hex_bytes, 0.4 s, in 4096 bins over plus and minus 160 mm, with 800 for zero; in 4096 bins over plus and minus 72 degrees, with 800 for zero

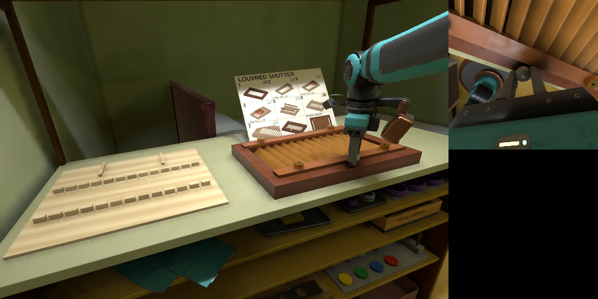R 336 276 593, 0 100 0, 60 0 80, 29. Base. Camera 346, -2 37 93, 100 7 0

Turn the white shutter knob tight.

7FD7FC7F5803801832A3D800800800
